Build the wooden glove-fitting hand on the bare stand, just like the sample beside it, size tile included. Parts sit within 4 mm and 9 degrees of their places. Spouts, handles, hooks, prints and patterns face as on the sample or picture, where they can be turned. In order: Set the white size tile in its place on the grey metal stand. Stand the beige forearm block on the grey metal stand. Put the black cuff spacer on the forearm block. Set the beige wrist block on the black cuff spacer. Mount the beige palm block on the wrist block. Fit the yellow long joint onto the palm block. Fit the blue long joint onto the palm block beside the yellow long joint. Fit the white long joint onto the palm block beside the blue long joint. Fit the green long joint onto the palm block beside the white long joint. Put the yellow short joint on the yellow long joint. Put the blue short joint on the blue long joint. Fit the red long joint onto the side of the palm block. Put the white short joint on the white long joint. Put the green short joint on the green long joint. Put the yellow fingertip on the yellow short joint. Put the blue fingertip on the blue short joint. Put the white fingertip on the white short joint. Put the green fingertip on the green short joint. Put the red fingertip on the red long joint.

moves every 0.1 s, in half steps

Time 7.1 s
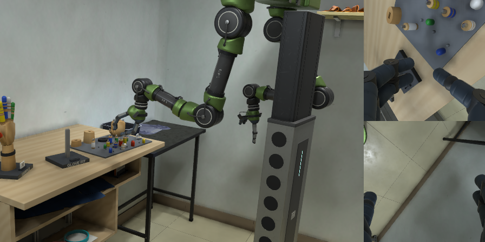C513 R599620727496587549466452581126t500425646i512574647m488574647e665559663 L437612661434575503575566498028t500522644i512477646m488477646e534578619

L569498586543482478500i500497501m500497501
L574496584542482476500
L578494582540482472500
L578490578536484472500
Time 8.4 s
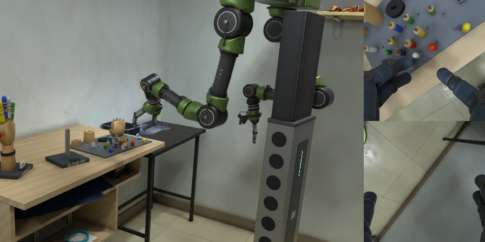C513 R599619727496587549466452581126t500425646i512574647m488574647e665559663 L457610682452585521586541530033t500525645i512475646m488475646e538579619

R502490499e499490498 L500488500e500490500
R502472499e499472498 L500472500e500472500
R502454499e500454500 L500452500e498454501
R502442499e500444500 L502440499e500444500
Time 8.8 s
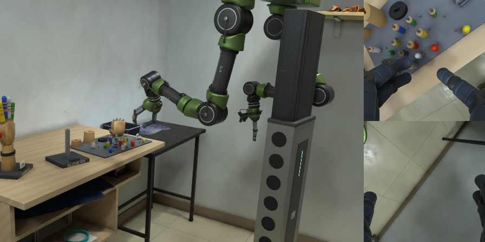C513 R599615727496587549466452581126t500425646i512574647m488574647e665556663 L457606682452585521586541530033t500525645i512475646m488475646e537576619

R502442499e500442500 L501440497e500442500
R502452499e500450500 L501452497e502450499
hold
hold
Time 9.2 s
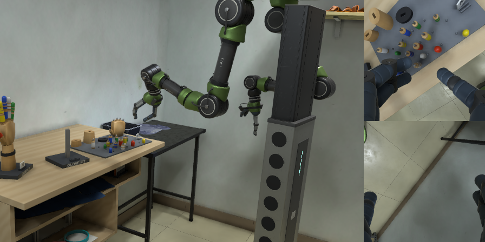C513 R599609727496587549466452581126t500425646i512574647m488574647e665548663 L457599682452585521586541530033t500525645i512475646m488475646e538568619

hold
hold
hold
B506502500
B518506500
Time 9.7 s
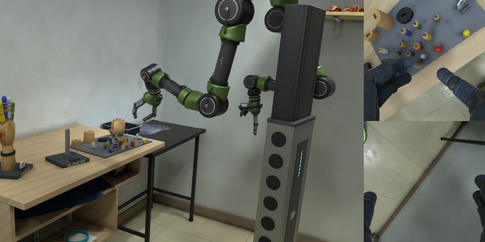C513 R599608727496587549466452581126t500425646i512574647m488574647e664547663 L457598682452585521586541530033t500525645i512475646m488475646e537567619

B532511500
R490500502 B542515501
B546516501
B541514501
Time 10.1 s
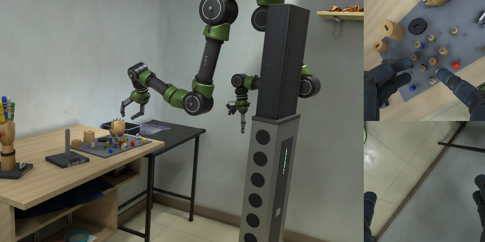C513 R580608734496587549466452581126t500425646i512574647m488574647e649548668 L439599688452585520586541530033t500525645i512475646m488475646e522567624

B528509500
B512504500
L523486493
hold
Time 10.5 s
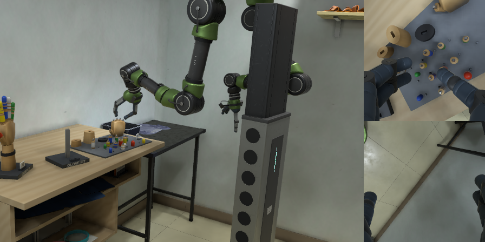C513 R576608735496587549466453581126t500425646i512574647m488574647e642546670 L434599689452585520586541530033t500525645i512475647m488475647e515567626

hold
hold
hold
hold
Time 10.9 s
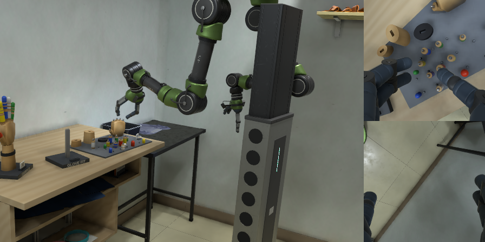C513 R576608735496587549466452581126t500425646i512574647m488574647e642547671 L435599689452585520586541530033t500525645i512475647m488475647e515567626

hold
hold
hold
hold
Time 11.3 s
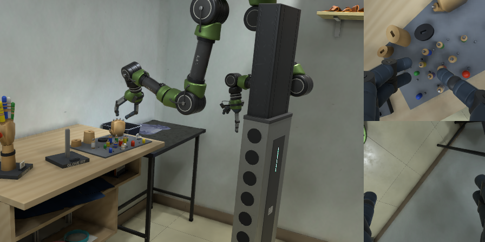C513 R576608735496587549466452581126t500425646i512574647m488574647e642547671 L434599689452585520586541530033t500525645i512475647m488475647e515567626

hold
hold
L499502503
L505508511497504497500
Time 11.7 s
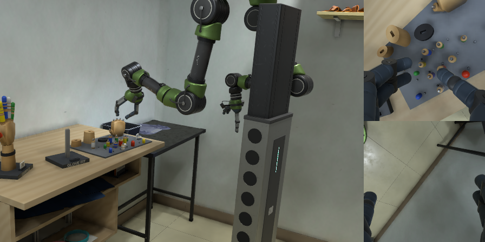C513 R576608735496587549466452581126t500425646i512574647m488574647e642547671 L434599689452585520586541530033t500525645i512475647m488475646e515567626

L512516523493510494500
L520526542487516490500
L527538558484522487500
L530546570480526484500
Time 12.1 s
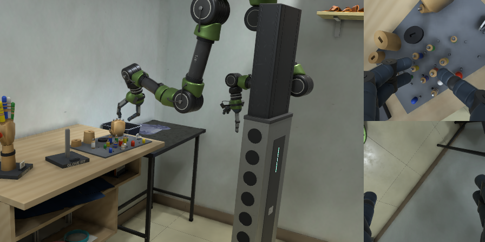C513 R576608735496587549466452581126t500425646i512574647m488574647e642547671 L437603696458589518590539520033t500525645i512475647m488475646e512566630

L532550576480528484500
L531550578480530483500
L533550577480530483500
L533550577480530483500
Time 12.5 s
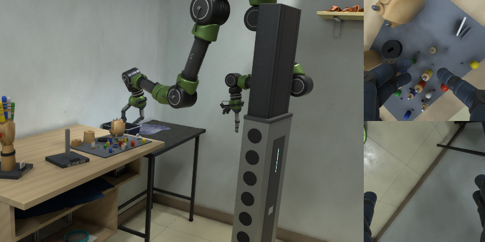C513 R576608735496587549466452581126t500425646i512574647m488574647e642547671 L442612708469594514595532502033t500525645i512475647m488475647e505564638

L535550577480528483500
L535550577480528483500
L531548574480528484500
L527540564483524485500
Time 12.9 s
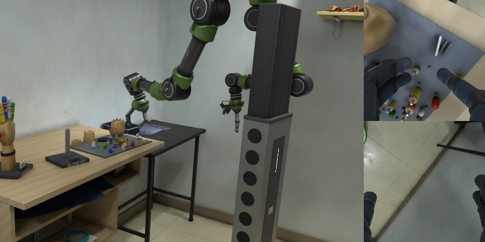C513 R576608735496587549466452581126t500425646i512574647m488574647e642547671 L447620719479597507596522485033t500525645i512475647m488475647e499558651

L524532551486520488500
L516520532
hold
L504502505499504498500
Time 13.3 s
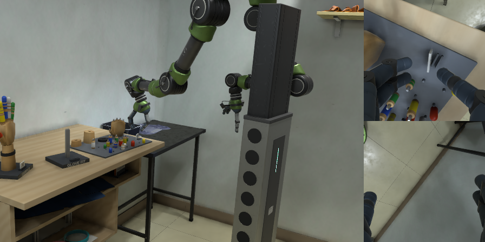C513 R576608735496587549466452581126t500425646i512574647m488574647e642547671 L449623725483598504596517477033t500525645i512475647m488475647e495553659

hold
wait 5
L499498498
hold
hold
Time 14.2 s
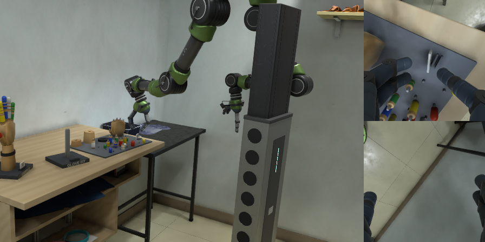C513 R576608735496587549466452581126t500425646i512574647m488574647e642547671 L449623725483599504596517476033t500525645i512475647m488475647e494552660

hold
L501510497500498500500t500497500i500504500m500504500
L503520497501496502500t500496500i500505500m500505500
L505532496i500505500m500505500
L505538496t500496500i500505500m500505500
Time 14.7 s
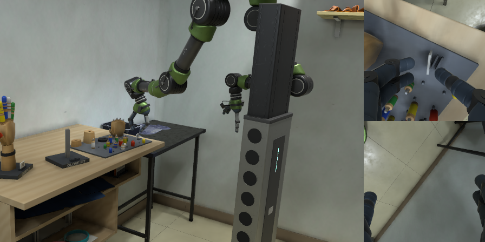C513 R576608735496587549466452581126t500425646i512574647m488574647e642547671 L449625725483598504596517477027t500523645i512479647m488479647e494552660

L503538497502498499500t500496500i500505500m500505500
L503534497t500496500i500505500m500505500
L501526497t500496500i500505500m500505500
L502518499t500496500i500505500m500505500
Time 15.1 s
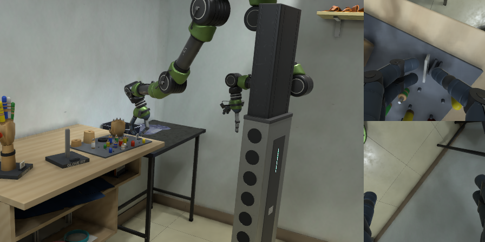C513 R576608735496587549466452581126t500425646i512574647m488574647e642547671 L450631724483599504596517479015t500517645i512485647m488485647e494552660

L502510499t500496500i500505500m500505500
Lt500496500i500505500m500505500
Lt500496500i500505500m500505500
Lt500496501i500505500m500505500
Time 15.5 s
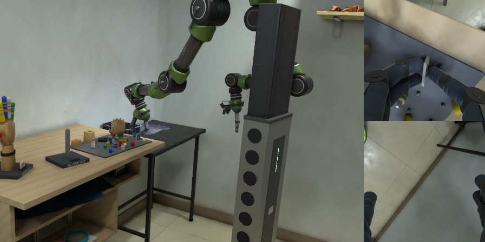C513 R576608735496587549466452581126t500425646i512574647m488574647e642547671 L450633725483599504596517479005t500513645i512491647m488491647e493552661

Lt500496501i500505500m500505500
L501496497t500499500i500501500m500501500
L501484497501500502500t500497498i500503498m500503498
L500468494502500504500t500493496i500505497m500505497
